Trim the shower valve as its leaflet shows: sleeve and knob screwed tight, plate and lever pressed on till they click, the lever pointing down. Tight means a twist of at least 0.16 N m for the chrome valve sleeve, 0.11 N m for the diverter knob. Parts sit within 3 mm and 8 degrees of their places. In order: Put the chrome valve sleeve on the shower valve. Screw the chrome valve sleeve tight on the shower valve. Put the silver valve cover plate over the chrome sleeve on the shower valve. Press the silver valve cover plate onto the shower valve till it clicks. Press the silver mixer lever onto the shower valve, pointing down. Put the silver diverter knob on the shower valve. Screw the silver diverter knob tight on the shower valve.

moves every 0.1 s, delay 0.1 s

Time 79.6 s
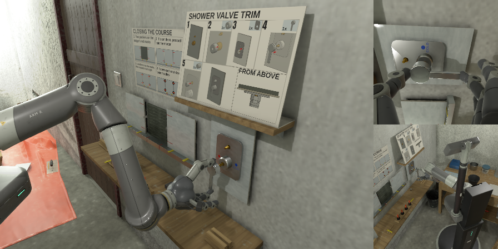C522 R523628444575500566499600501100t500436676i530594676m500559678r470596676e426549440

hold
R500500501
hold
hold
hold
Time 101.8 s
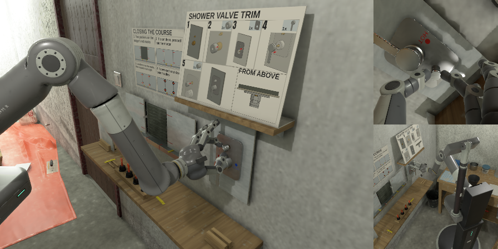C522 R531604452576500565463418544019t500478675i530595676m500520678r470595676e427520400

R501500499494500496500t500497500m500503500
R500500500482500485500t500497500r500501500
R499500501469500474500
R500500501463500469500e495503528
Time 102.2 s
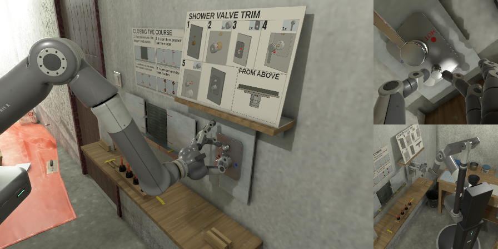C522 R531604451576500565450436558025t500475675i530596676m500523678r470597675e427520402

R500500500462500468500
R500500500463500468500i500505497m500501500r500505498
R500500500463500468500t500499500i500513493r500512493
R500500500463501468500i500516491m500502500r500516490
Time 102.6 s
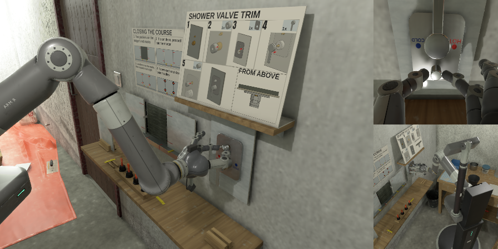C522 R531604451575501566434507575026t500474675i530598675m500524678r470600674e425522413

R500499501463501468500t500499500i500516490r500516490e493510529
R500500500463500468500t500499500i500514490r500514490
R500500500466500470500i500512491r500510492
R500500500479500481500i500509493r500506495
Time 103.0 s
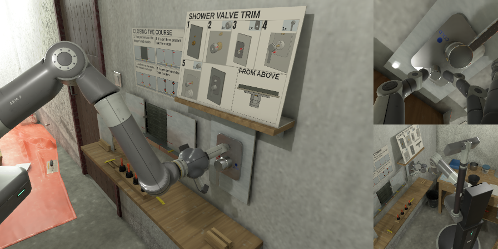C522 R531604451576501565455573551029t500473675i530617663m500525678r470619662e422526426

Ri500505495r500505496
hold
Ri500503498r500504496
Rt500503500i500504496m500496500
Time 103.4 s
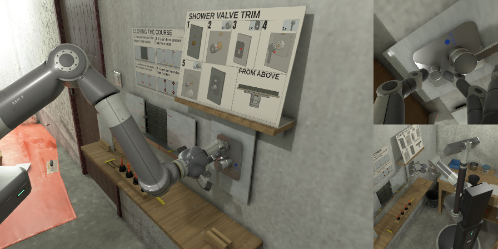C522 R531604451576500565464583542029t500473675i530620661m500525678r470623659e421528429

R500499500t500504500i500504496r500502498
Rm500496500
Rt500504500m500495500
R500500500501500501500t500504500
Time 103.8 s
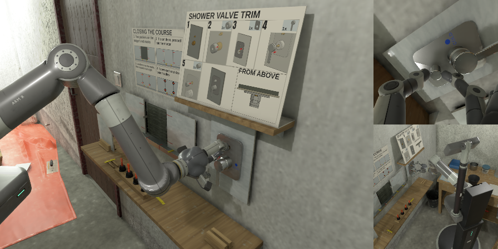C522 R531604451576500565463583542023t500476675i530624657m500522678r470625657e421528429

Rt500499500m500499500
R500500500501500501500t500507497i500497503m500487495r500496503
R500500500501500501500t500516494i500493506m500475489r500493506
R500499499504500503500t500522490i500493506m500467483r500493506
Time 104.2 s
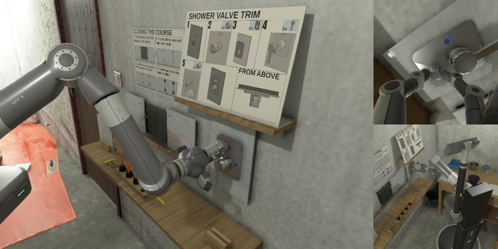C522 R531604452576501565462582543019t500477675i530623658m500520678r470623658e421527429

R500499499517500515500t500521491i500492506m500468484r500492506
R500500499531501526500t500521491i500492506m500467484r500492506
R500500499537501531500i500492506r500492506
R500499499538500532500i500492505r500492505e506491475
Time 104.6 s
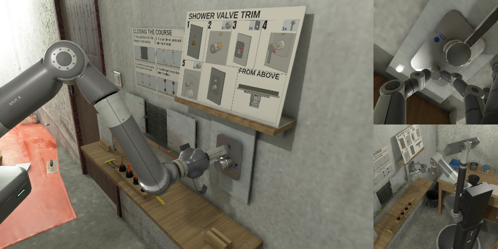C522 R531604452576500565444551566017t500479675i530614666m500519677r470613666e422525424

R500499499538500532500i500492505r500492505
R500500499538500532500i500492505r500492505
R500500499538500532500i500492505r500492505
R500500499537500532500i500492504r500492504
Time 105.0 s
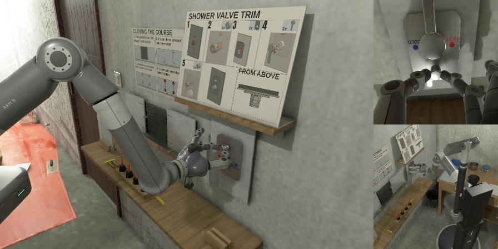C522 R531604452576500565437477574017t500479675i530604672m500519677r470604672e425521412

R500500499537499532500
R500500498535499530500
R500500498521500518500i500496501r500497501
R500500499507500506500
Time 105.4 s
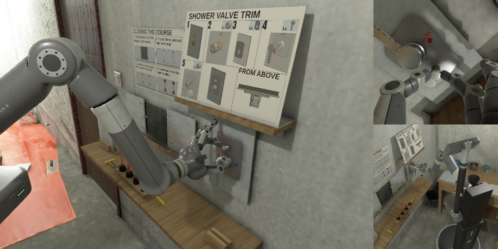C522 R531604452576500565461420545017t500479675i530597675m500519677r470597675e428520400

Re499500503
hold
hold
R500500499499500500500t500516494m500475489
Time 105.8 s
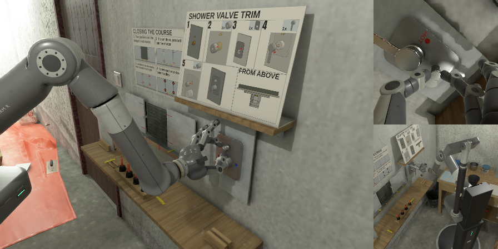C522 R531604452576500565463418543017t500479675i530594676m500519677r470595676e428520400

R500500499498500499500t500505498m500491497
R500500499498501498500t500499500m500501500
R500500499495501496500t500498500m500502500
R500500499482500485500t500497500m500503500
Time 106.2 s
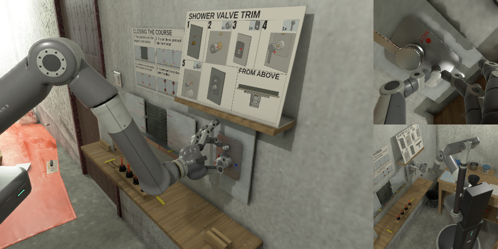C522 R531604452576500565461420546020t500477675i530594676m500521678r470595676e427520400

R500500500469499474500t500497500
R500500501463500469500i500504498m500502500r500504498
R500500501463500468500t500499500
R499500500463500468500
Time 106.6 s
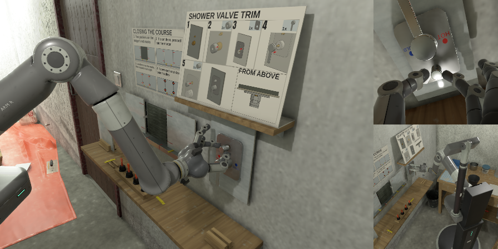C522 R531604451576501565438469572026t500475675i530596675m500524678r470597675e426521408

R500500500463501468500t500499500i500512494r500513493e493506529
R500500500462501468500i500515492m500501500r500516491
R500500501463500468500t500498501i500520488r500516490
R500500500463500468500i500514491r500514490
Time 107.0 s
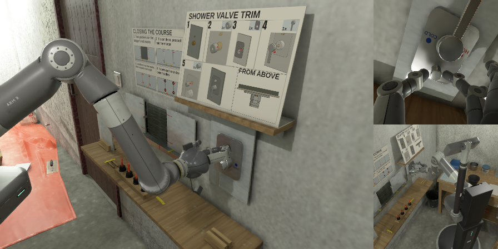C522 R531604451576501565441544568028t500474675i530609669m500525678r470611668e423523420

R500500500466500470500i500512491r500511491
R500499501479500482500i500507494
R500500500493501494500r500504496
hold
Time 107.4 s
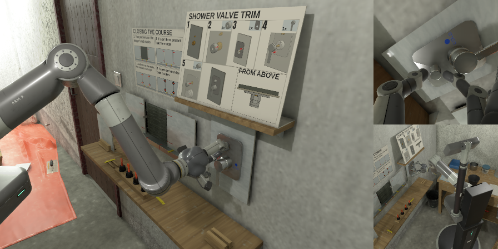C522 R532604452576501565463583541029t500472676i530623659m500525678r470623658e421527429

hold
Rt500505500i500501499m500496500
R500500500501500501500m500495500r500501500
Rt500505500
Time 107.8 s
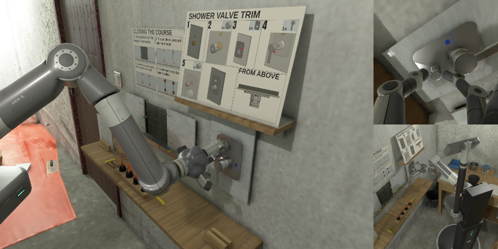C522 R531604451576501565464583542026t500474676i530624657m500524678r470624657e421527429

Rt500505500m500495500
R500499500501500500500t500501500m500499500
R500499500501500501500t500508497i500497503m500487495r500497502
R500500500502500501500t500516493i500493506m500474488r500494505
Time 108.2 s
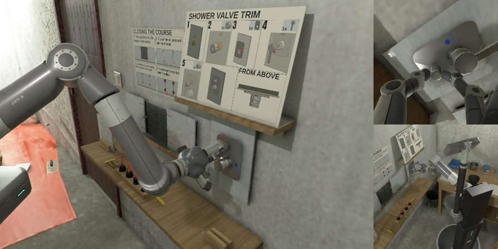C522 R531604451576500565463582543021t500477676i530625657m500521679r470625657e421527429

R500500500505500504500t500522490i500493506m500466483r500492506
R500500500517500515500i500492506r500492506
R499500499530500526500t500522490i500492506r500492506e505491480
R499500499537500531500i500492506r500492505
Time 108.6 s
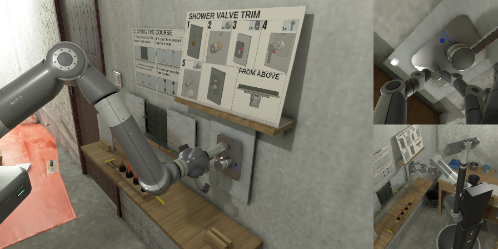C522 R532604452576501565451566557017t500479675i530616664m500519677r470616664e422526426

R499499499538500532500i500492505r500492505
R500499499537500532500i500492505r500492505
R500499499537500532500t500521491i500492505m500467484r500492505
R499499499537500532500i500492505r500492505
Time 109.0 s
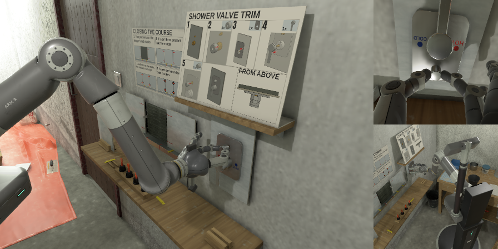C522 R532604452576501565435496576017t500479675i530607670m500519677r470607670e424522415

R500499499538500532500i500492504r500492504
R500499499538500531500r500492504e505498477
R500499499535500529500
R500499499521500518500i500496501
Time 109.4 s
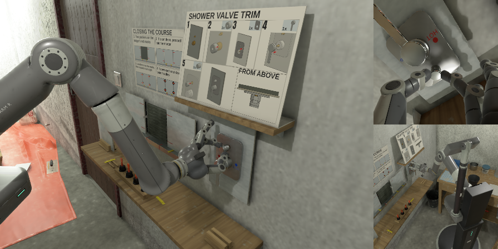C522 R532604452576500565455428553017t500479675i530598675m500519677r470597675e427520404

hold
R500499499500500501500
hold
hold
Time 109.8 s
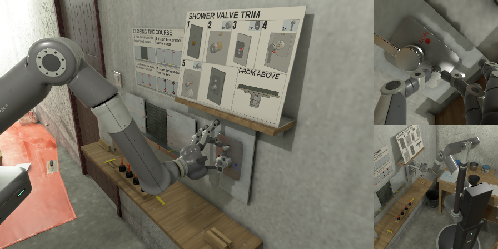C522 R531604452576501565463418544017t500479675i530594676m500519677r470595676e427520400

R500500499500500499500t500516493m500475489
R500500499499500499500t500506498m500491497
R500499499498500499500t500499500m500501500
R500499499495500496500t500498500m500502500
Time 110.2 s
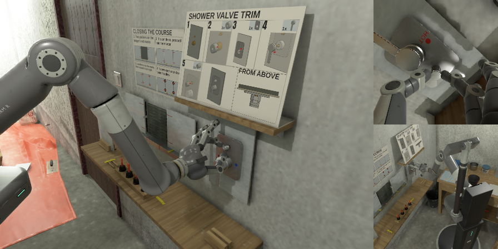C522 R531604452576500565462419545018t500478675i530594676m500520677r470595676e427520400

R500500499482500485500t500497500m500503500
R500500500469500474500t500497500m500503500
R499500501463500469500t500497500i500504498r500504498
R500501500462500468500i500507497r500507497
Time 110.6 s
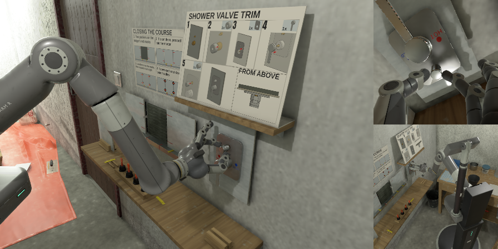C522 R532604451576501565443451566025t500475676i530594676m500524678r470595676e426520405

R500500500463500468500t500498500i500515492m500501500r500516491
R500500500463500468500i500521488m500501500r500519489e494507529
R500500501463500468500i500519488r500516489
R500500501463500468500t500499500i500514490r500513490
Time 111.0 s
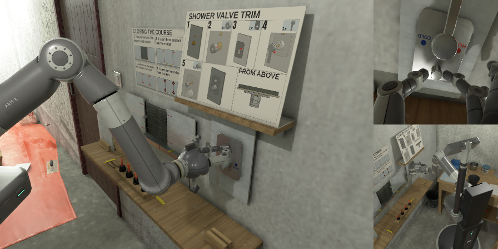C522 R531604451575501566436525573028t500473676i530613666m500525678r470614666e424522416

R500500499463501468500i500508493r500505495
R500500500466501470500r500508493
R500499501479500482500i500503497
R500500500493500494500
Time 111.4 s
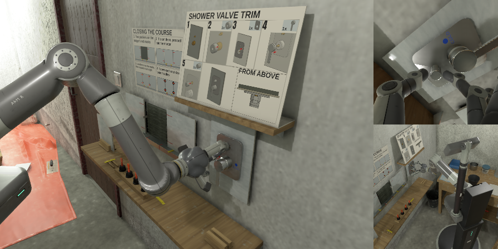C522 R531604452576501565462582543029t500472676i530623658m500525678r470619662e421527428

hold
Rr500505496
Rt500504500m500496500r500504497
Rt500505500
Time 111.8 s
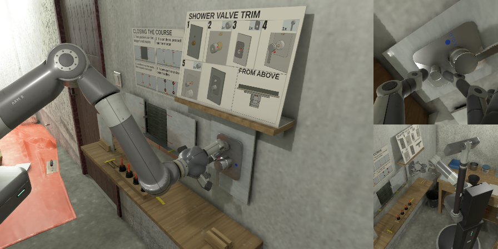C522 R532604452576501565464583541029t500472676i530624657m500525678r470623659e421527429

R499499500m500496500
R499499500501500501500t500505500m500496500
Rt500505500m500500501
R500500500501500500500t500503499m500495498
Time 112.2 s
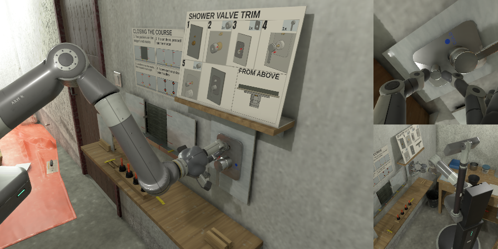C522 R531604452576501565463583542021t500477676i530624657m500521678r470623658e421527429

R500500500501500501500t500511496i500497503m500481493r500498501
R500500501501500501500t500518492i500494505m500469486r500495505
R500500500504500503500t500521491i500492506m500467484r500492507
R500500500518500515500t500522490i500492506m500467484r500492506
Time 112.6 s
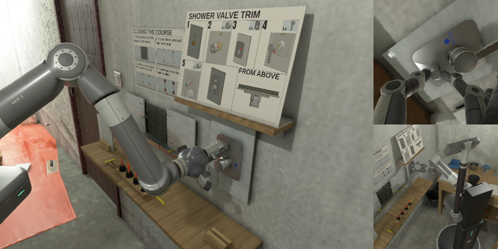C522 R531604452576500565462581544017t500479675i530621660m500519677r470618663e421527429

R500500500531500527500i500492506r500492506
R500500499537500531500i500492505r500493505e506490476
R500500500537500532500i500492505r500494504
R500500500537500532500i500492505r500497502
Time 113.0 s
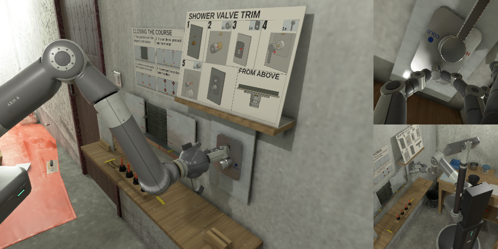C522 R531604452576500565439533572017t500479675i530611667m500519677r470610669e423524421

R500500500537500532500i500493504r500497501
R500500500537500532500i500493504r500498501
R500500500537500531500i500493504r500497502
R500500500537500532500r500494503
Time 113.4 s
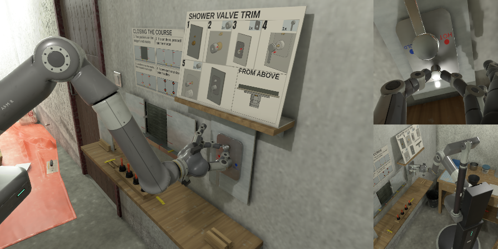C522 R532604452576500565441459570017t500479675i530602672m500519677r470606671e426521409

R500500500535500530500i500495503r500496502
R500500500521500518500i500495503e502500489
R500500500507499506500r500497501
hold
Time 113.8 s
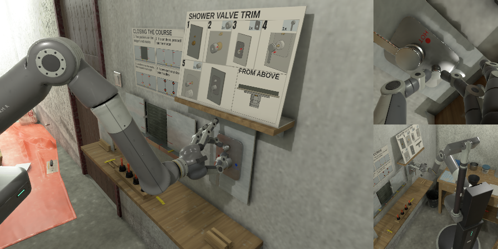C522 R532604452576500565463418544017t500479675i530596676m500519677r470601674e427520400

hold
R499500500499500499500t500517493m500475489r500498501
Rt500506498m500491497r500501500
R500500500498500499500t500499500m500501500
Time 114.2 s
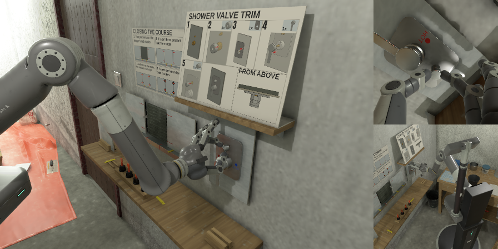C522 R532604452576500565462418544017t500479675i530595677m500519677r470598675e428520400

R500500500494500496500t500498500m500502500
R500500500482500485500t500497500m500503500
R500500500469500473500t500496500m500503500
R500499500463500468500
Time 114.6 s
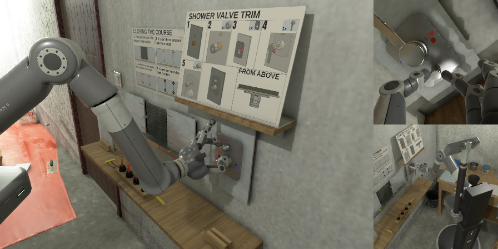C522 R531604452576501566450436558023t500476676i530595677m500523678r470599675e427520402

R500499500463501468500i500507496r500506496
R500499500463501468500i500517491m500501500r500514491
R500500500462500468500t500499500i500523486m500501500r500516490e493507529
R500501500463500469500i500519488m500501500r500516489
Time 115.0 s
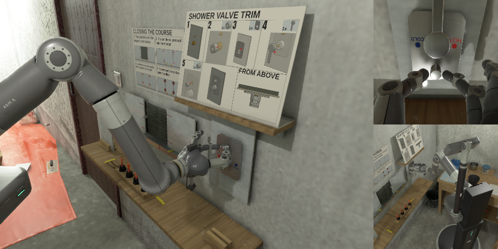C522 R531604452576501565435507575028t500473676i530606671m500524678r470608670e425521413

R500500501463500468500t500499500i500513490r500513490
R500499500463501468500i500508493
R500500500466501470500r500505495
R500500500479500482500i500503497r500503498
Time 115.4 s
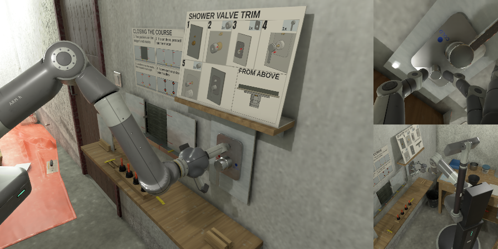C522 R531604452576501565455573551029t500473676i530620661m500525678r470622659e421525425

R500500500494500494500i500503497
Ri500503497
Ri500503497
Rt500504500i500507494m500496500
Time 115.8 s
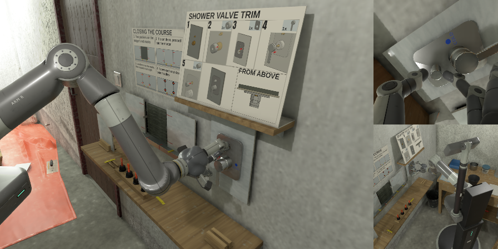C522 R531604452576500565464583542030t500472676i530618663m500525678r470625657e421527429

Rt500505500m500495500
Rm500495500
Rt500505500m500495500
R500500500500500501500t500505500m500500499
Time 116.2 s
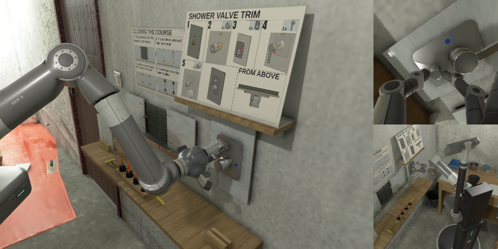C522 R531604452576500565464583542022t500476676i530624657m500522678r470625657e421527429

R500500500501500501500t500504499m500493498r500499501
Rt500512495i500496503m500480492r500496503
R500501500501500501500t500519491i500493506m500468485r500493506
R500500499504500504500t500521490i500492507m500466483r500493506
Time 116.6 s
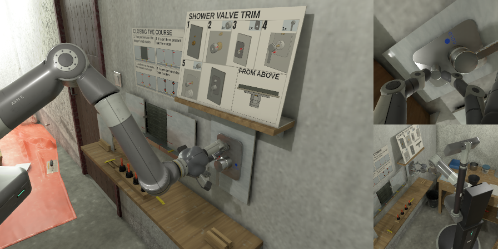C522 R531604452576500565463582543018t500478676i530622659m500520678r470622659e421527429

R500500499517500515500t500522491i500492506r500492506
R500500499531500526500i500492506m500467484r500492506e506491480
R500500499537500531500i500492506r500492506
R500500499538500532500i500492505r500492505
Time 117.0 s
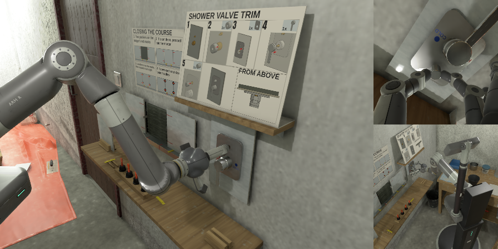C522 R532604452576500565444551565017t500479675i530613667m500519677r470613667e422525424

R500500499538500532500t500521491i500493505r500492505
R500500500537500532500i500496502r500495503
R499500500537500532500i500497502r500494503
R499500500537500532500i500501499
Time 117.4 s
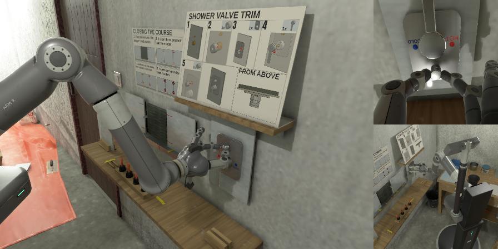C522 R532604452576500565437477574017t500479675i530606672m500519677r470605672e425521412

R500500500537499532500e504497477
R499500500535499529500i500506496r500496502
R499500500521500518500r500495502
R499500500507500506500
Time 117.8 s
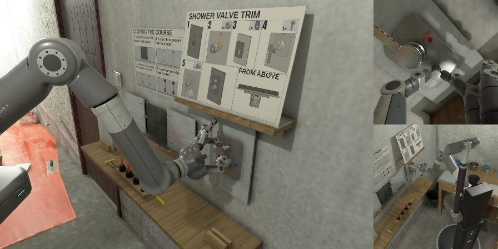C522 R532604452576500565461420546017t500479675i530603673m500519677r470599674e427520401

hold
hold
Rt500511496i500503498m500483494
R499500500498500499500t500499500i500501500m500499500r500501500
R499500500497500498500t500498500m500501500
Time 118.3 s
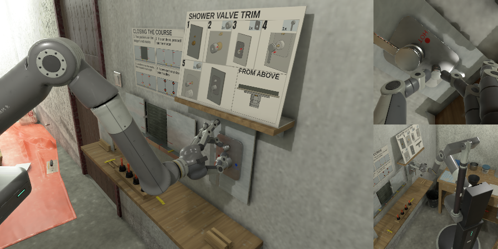C522 R532604452576500565463418543017t500479675i530603674m500519677r470595676e428520400

R500500500494500496500t500498500m500502500
R500500500482500485500t500497500m500503500
R500500500469500474500m500503500r500501499
R500500500463500469500t500497500i500501500r500503498
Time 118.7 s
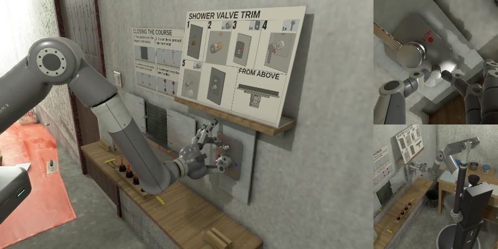C522 R532604452576500565454430554023t500476676i530603673m500522678r470597676e427520402

R500500500462500468500i500508495r500510494
R500500500463500468500i500512492m500501500r500517490e494506528
R500500500463500468500i500512491m500501500r500516490
R500500501463500468500i500507495m500501500r500514490
